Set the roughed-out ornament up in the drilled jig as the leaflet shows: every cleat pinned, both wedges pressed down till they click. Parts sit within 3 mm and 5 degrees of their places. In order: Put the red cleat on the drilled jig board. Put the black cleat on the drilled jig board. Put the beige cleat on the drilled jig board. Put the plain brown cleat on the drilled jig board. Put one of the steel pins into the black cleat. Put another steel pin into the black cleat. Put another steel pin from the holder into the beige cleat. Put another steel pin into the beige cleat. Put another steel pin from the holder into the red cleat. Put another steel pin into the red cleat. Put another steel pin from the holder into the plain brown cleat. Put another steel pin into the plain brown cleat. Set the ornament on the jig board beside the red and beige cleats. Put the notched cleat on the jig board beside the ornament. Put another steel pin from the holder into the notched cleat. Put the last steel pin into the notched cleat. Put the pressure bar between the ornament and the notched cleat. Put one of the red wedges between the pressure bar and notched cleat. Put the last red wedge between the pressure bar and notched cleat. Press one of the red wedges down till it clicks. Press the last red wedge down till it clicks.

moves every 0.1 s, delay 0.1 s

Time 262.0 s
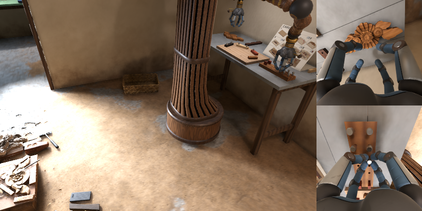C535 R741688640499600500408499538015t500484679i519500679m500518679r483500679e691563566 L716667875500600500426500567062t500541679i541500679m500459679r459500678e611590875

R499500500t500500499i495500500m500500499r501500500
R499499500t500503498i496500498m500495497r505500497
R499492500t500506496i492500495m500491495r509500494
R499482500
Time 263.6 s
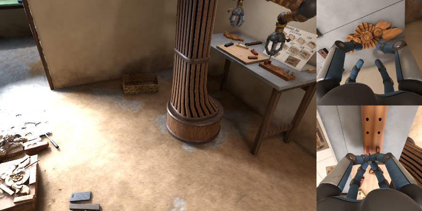C535 R735672682499600500408500538011t500486679i516500679m500516679r485500679e716568586 L716667876500600500426500567062t500541679i541500679m500459679r459500678e611590875

R492501550
R491501550
R491501549
R491501549e521514547
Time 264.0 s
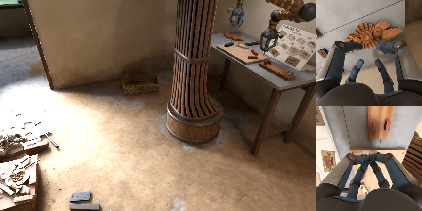C535 R731673705499600499408499539011t500486679i516500679m500516679r485500679e728576605 L716667876500600500426500567062t500541679i541500679m500459679r459500678e611590875

R492502547e518512546
R493503542e514512542
R494505530e508510531
R496506519
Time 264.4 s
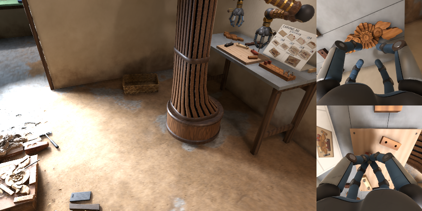C535 R728674727499600499408500538011t500486679i516500679m500516679r485500679e736582625 L716667876500600500426500567062t500541679i541500679m500459679r459500678e611590875

R498503508
hold
hold
hold
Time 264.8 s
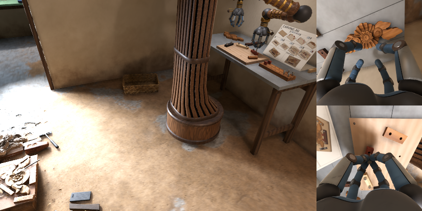C535 R727676732499600499408500538011t500486679i516500679m500516679r485500679e737584631 L716667876500600500426500567062t500541679i541500679m500459679r459500678e611590875

hold
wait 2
R500500498
hold
hold
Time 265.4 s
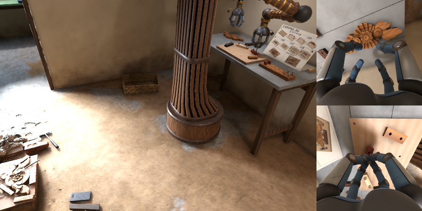C535 R727676732499600500408500538011t500486679i516500679m500516679r485500679e737584630 L716667876500600500426500567062t500541679i541500679m500459679r459500678e611590875

hold
R500505500
R500511500
R500515499
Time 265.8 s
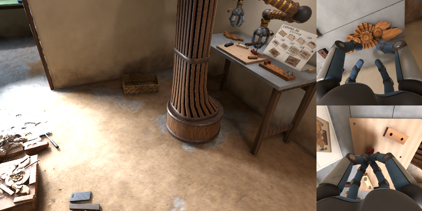C535 R728678732499600500408499538011t500486679i516500679m500516679r485500679e736585630 L716667876500600500426500567062t500541679i541500679m500459679r459500678e611590875

R500517499
R499517499
R499515498
R499508498
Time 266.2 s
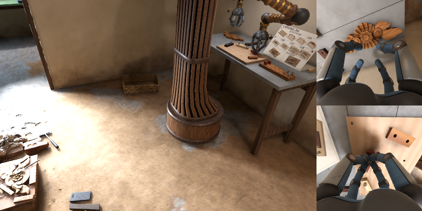C535 R728686732499600500408499538011t500486679i516500679m500516679r485500679e735588631 L716667876500600500426500567062t500541679i541500679m500459679r459500678e611590875

hold
hold
hold
R500500499t500503498i496500498m500495498r505500497
R500501499t500499500i499500500m500499500r501500500
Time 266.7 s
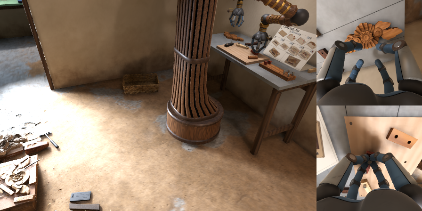C535 R727687732499600500408499538011t500486679i516500679m500516679r485500679e734590631 L716667876500600500426500567062t500541679i541500679m500459679r459500678e611590875

Ri501500500m500501500r499500500
Rt500499500i501500500m500502500r498500500
Rt500498500i502500499m500503500r497500500
R500500499t500497500i503500499m500503500r496500500
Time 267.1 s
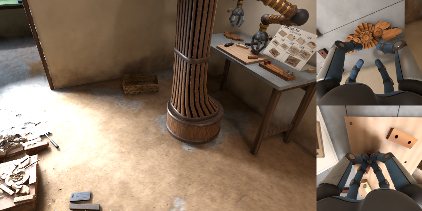C535 R728687732499600500408500538013t500485679i518500679m501518679r485500679e734590631 L716667876500600500426500567062t500541679i541500679m500459679r459500678e611590875

R499492499t500489500i509500500m499509500r489500500
R499484497t500487500m499510500r488500500
R501482488t500493500i505500501m500506500r493500500
R503485478m500502500
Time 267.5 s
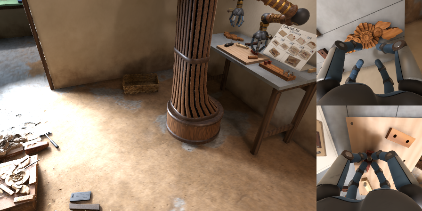C535 R728684732500600500408500538030t500475679i524500679m500524679r476500679e735588631 L716667876500600500426500567062t500541679i541500679m500459679r459500678e611590875

R506490464t500502500m500499500
R508495452r501500500
R508499446e484483454
R509500446500500500500e482482455
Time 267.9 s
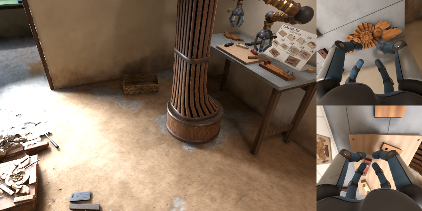C535 R730679717500600500408500538032t500474679i526500679m500526679r474500679e731582616 L716667876500600500426500567062t500541679i541500679m500459679r459500678e611590875

R509500447e480482457
R509500447
R509500447
R508500447
